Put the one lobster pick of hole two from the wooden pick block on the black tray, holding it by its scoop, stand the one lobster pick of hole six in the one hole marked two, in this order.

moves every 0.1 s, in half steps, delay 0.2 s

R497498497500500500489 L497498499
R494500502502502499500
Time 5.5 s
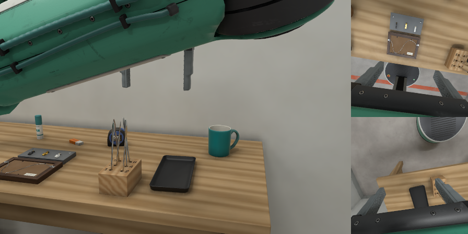C515 R491529404500600500403500522110e516488315 L395531479500600500598500478110e303488468

R492504507505506496488
R485510518508512493500
R478516528514518491489
R471520539519524487500
R466524545521528487489
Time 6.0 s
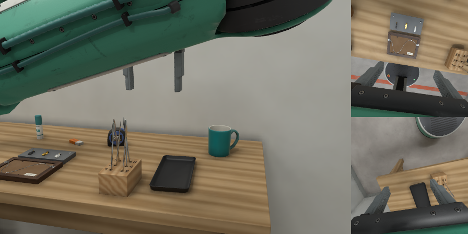C515 R490531406503600504404502528079e516488316 L395531479500600500598500478110e303488468

R464524545522530484500
R467524547522532484489
R467524547522532484500
R465524547523530486490
R465524547525530486500
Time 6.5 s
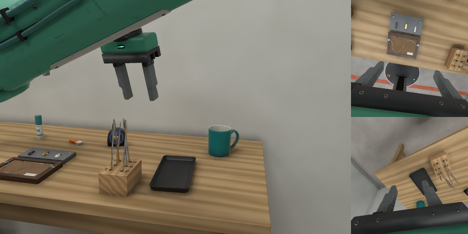C515 R482538418519596518416507553055e514477324 L395531479500600500598500478110e303488468

R467524547525530486489
R466524545523530486500
R466524545523528486489e455446614
R466524545522528484500e468476622
R466524543524530484495e479504629
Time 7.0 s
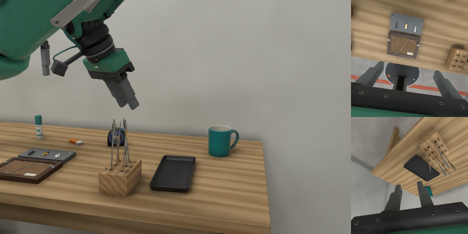C515 R474544431538588529434504575025e504457345 L395531479500600500598500478110e303488468

R468522542523530486500e479516627
R469520540523528486500e473518623
R473516534519524487500e471520604 L497498497
R476512525516518491500e476520580
R485506513509510495500e484514547
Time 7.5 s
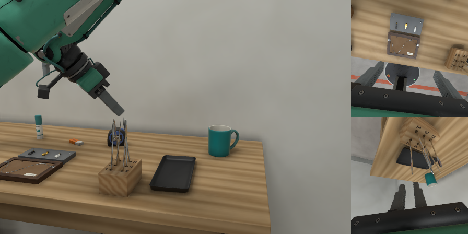C515 R466551442558575532456496590018e497455377 L395531479500600500598500478110e304488468

R492502502504504499500
hold
hold
hold
R498498501
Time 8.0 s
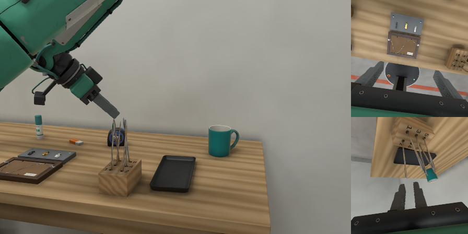C515 R464552445562572532462492592018e493458388 L395531479500600500598500478110e303488468

hold
R499502498e506512506
R501506497e515524508
R504512499e518530509
R506518500e520534510
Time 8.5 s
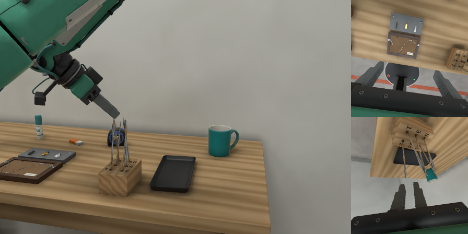C515 R464553445562572532462492592018e494459388 L395531479500600500598500478110e303488468

R509522501e525544511
R509526503e527550512
R511532503e520544515
R512536504e511532515
R512534504e505524515
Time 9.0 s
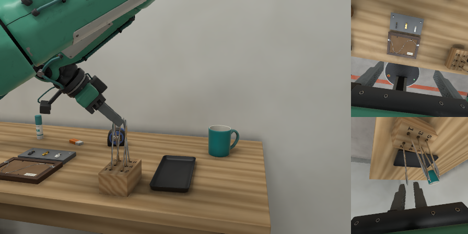C515 R467559446562572532462492592018e500468389 L395531479500600500598500478110e303488468

R508528504e502518514
R505516503e497514511
R502508499
hold
hold
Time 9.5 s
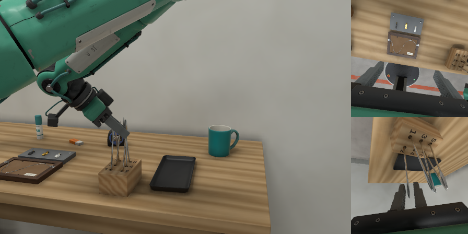C515 R470566447562571532462492592018e502474392 L395531479500600500598500478110e303488468

R497498499499500498482
hold
hold
hold
hold
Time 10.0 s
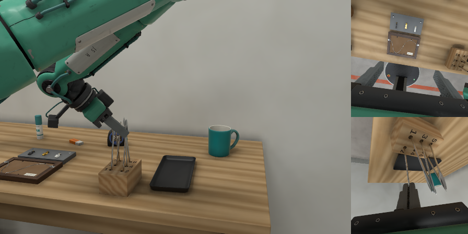C515 R470567447563571532462493592002e502474393 L395531479500600500598500478110e303488468

hold
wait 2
R497496497
hold
hold
R497496499
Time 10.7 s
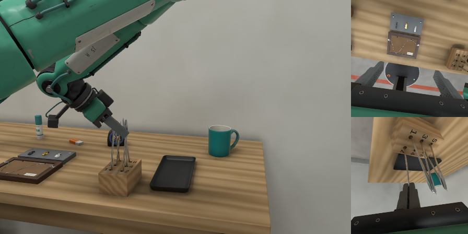C515 R470567447563571531462493592002e502474393 L395531479500600500598500478110e303488468

R497488499
R497478497
R499464496503500501500
R499448496
R499436496e507478464
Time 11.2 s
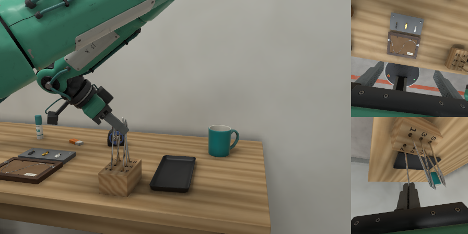C515 R470564447563571531462493592002e502473391 L395531479500600500598500478110e303488468

R501434496501502502500
R509444495502506506500
R517456494507510508500
R527476491511516513500
R536492488514520517500
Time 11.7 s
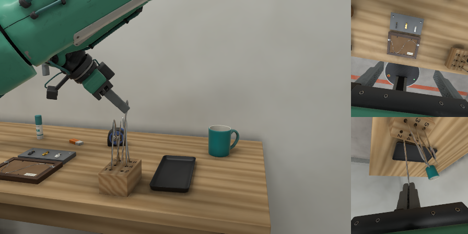C515 R471549446561573532465490593002e504467381 L395531479500600500598500478110e303488468

R542504486515524520500
R544508486516526522500e542550442
R544508486516528522500e542556442
R544508488516528522500e536556444
R542508488518528522500e530552444
